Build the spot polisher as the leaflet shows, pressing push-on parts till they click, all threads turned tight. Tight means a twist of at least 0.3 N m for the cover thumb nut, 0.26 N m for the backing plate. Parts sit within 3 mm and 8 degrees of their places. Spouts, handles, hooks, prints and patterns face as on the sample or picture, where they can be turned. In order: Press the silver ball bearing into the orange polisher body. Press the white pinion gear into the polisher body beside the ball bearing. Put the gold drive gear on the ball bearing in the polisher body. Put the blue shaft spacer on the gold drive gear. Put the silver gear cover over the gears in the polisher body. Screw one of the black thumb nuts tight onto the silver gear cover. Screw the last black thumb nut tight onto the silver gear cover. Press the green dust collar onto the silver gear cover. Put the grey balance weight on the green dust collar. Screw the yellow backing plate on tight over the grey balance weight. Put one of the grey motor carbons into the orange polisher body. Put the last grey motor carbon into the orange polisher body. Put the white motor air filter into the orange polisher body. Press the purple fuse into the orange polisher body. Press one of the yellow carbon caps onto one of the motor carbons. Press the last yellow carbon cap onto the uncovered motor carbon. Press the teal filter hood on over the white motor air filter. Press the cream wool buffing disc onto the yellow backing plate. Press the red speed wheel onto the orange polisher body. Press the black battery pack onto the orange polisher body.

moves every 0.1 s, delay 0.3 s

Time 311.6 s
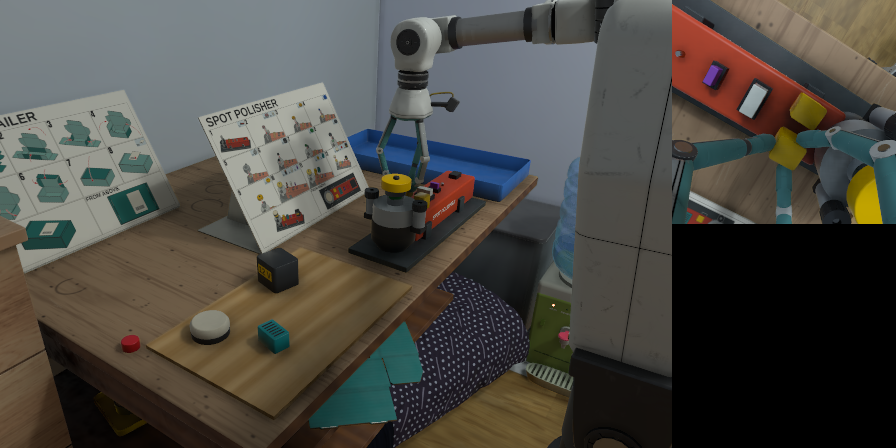C526 R537608518500600500444500417023t500485699i518510699m484509699e616520480

hold
hold
R500501499
R500503499t500508497i484494495m516494495
R500504498t500510496i482492494m519492493
R501504498t500507498i486494496m514494496
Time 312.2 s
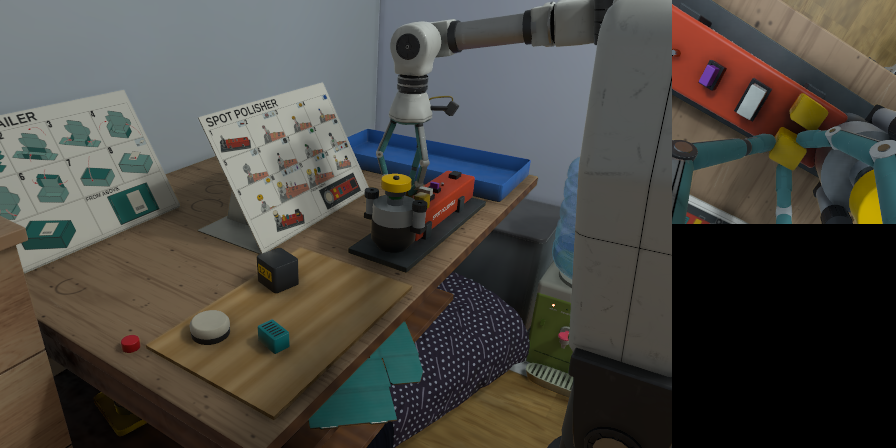C526 R537610518500600500444500417023t500485699i518510699m484509699e616520480

Rt500502500i496498499m505498499
R501499498t500498501i501500500m499500500
R500497498t500498500i502501500m499501499
R500496498t500498500i503501500
R500493498t500498500i504502501m499502500
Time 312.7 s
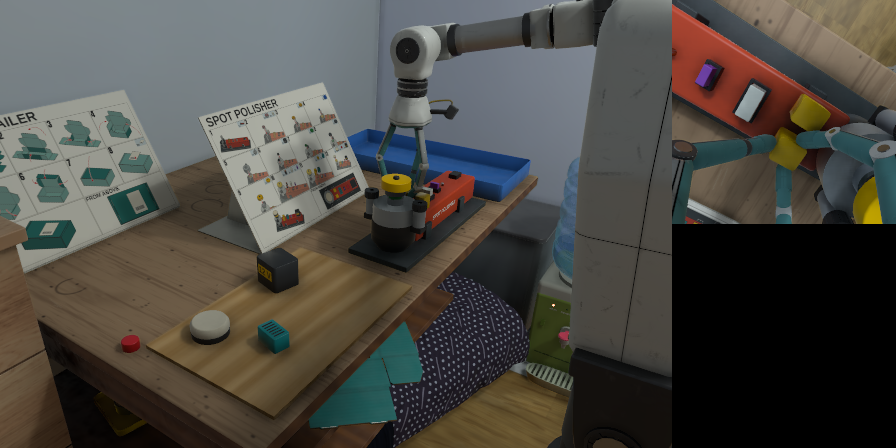C526 R537612518500600500443500418024t500485699i517510699m483509700e616521480

R500489497t500493500i507503500m497503500
R500487496i508504500m497504500
R500487496i506503500m498502500
R500491497t500498500i500500501
R500494498i497498500m500499500
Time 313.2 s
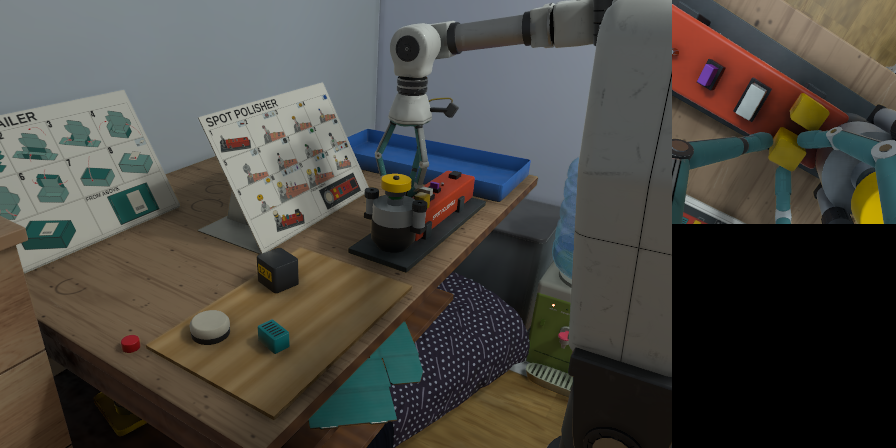C526 R537610518500600500443500417031t500480699i520512699m480511700e616520480

R500496499i497498500
hold
hold
Rt500502500i498499500m503499500
Rt500504500i496498500m504498500
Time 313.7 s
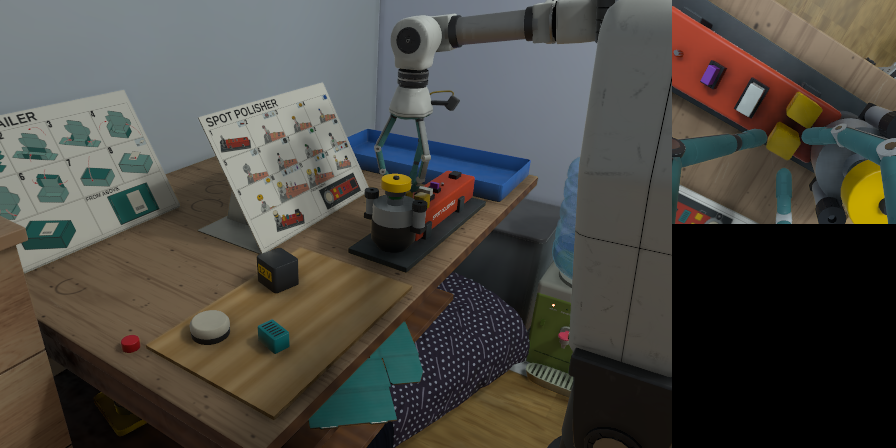C526 R537607517500600500444500417038t500475699i522513699m478513700e617520479

Ri496498500m504498500
Rt500504500i496498500m504497500
Rt500504500i496498500m504497500
Ri496498500m504498500
Rt500504500i496498500m504498500
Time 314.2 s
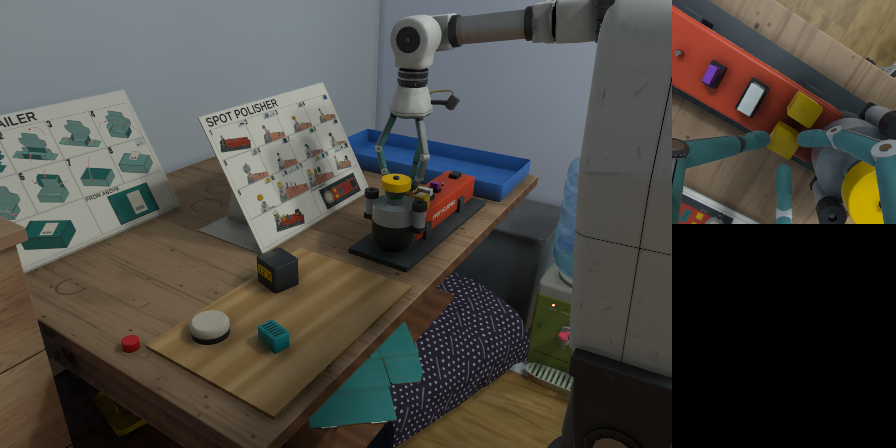C526 R537607517500600500444500417029t500479699i518510699m482510699e617520480

Ri496498500m504498500
Rt500504500i496498500m504498500
Rt500504500i496498500m504498500
Ri496497500m504498500
Rt500504500i496497500m504497500
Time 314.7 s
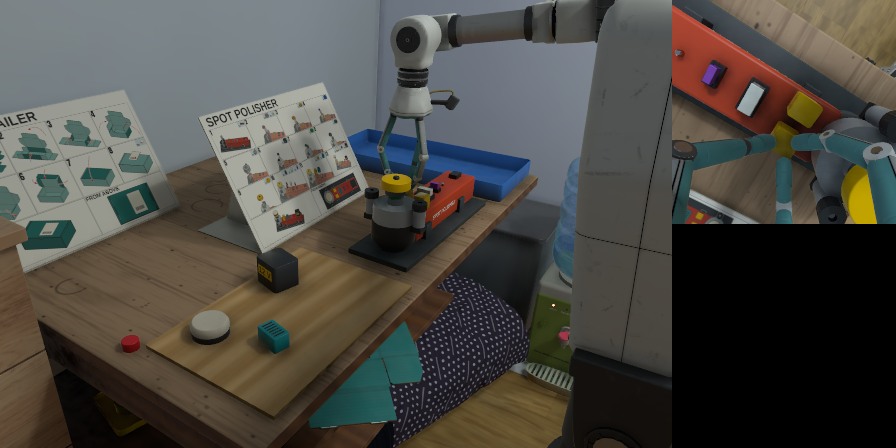C526 R537607517500600500444500417015t500485699i512507699m489506699e617520480

Ri496497500m504497500
Rt500504500i496498500m504498500
Rt500504501i496498500m504498500
hold
R500499498t500505500
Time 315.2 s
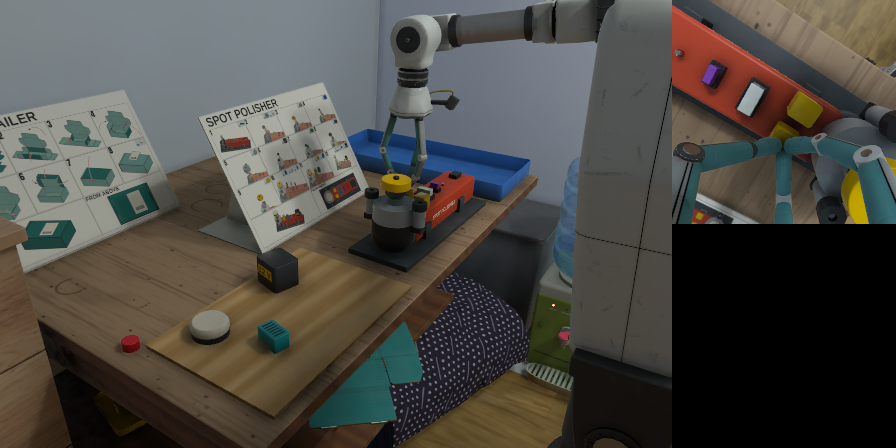C526 R537607517500600500444500417002t500491699i506503699m494503700e617520480

R500503498t500505498i493496497m508496497
R500508498t500506498i492495497
R501511498t500505498i492495497
R501512499m508495497
R501516499t500507497i489495496m510494496
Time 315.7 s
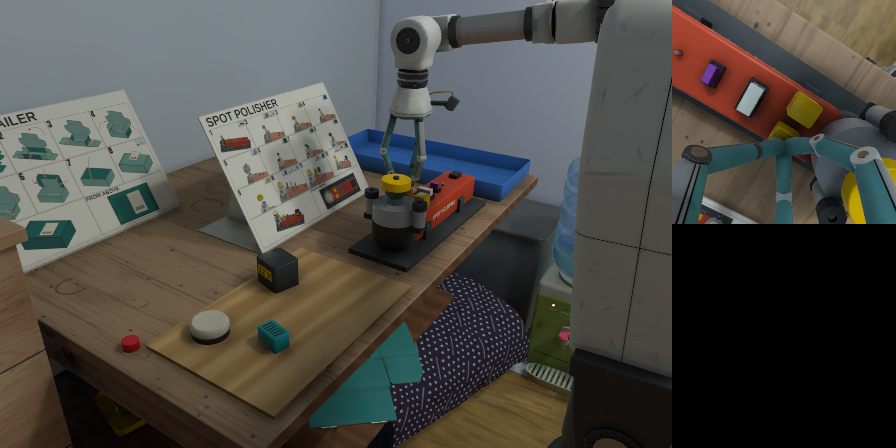C526 R537608517500600500444500417000t500494700i505503700m495503701e617520480

R501519499t500512495i484492493m516492493
Rt500514495i481491492m518490492
R502519500t500514495
Ri482491493
hold
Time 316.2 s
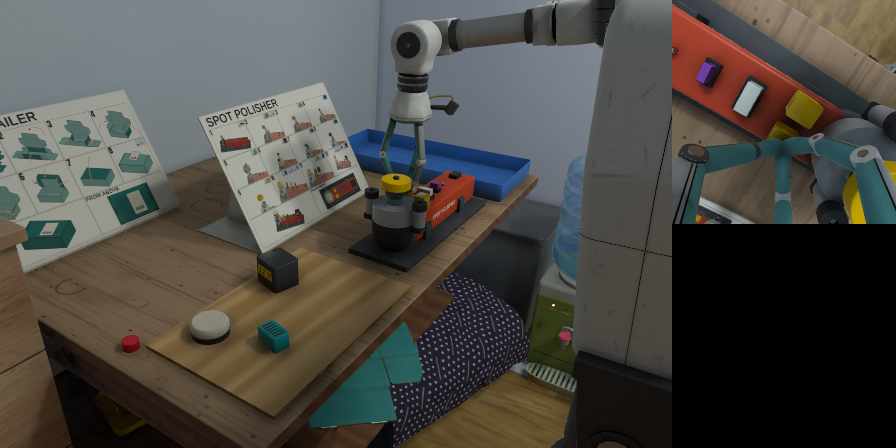C526 R536609517499600501443500418000t500494699i504501699m496501699e616520480

hold
R502511500t500512496i484492494m516492494
R502505500t500506498i492497497m507497497
R502501500t500498500i501502500m498502500
R502496499t500495501i505504501m495504501
R501483498500499500500m495503501
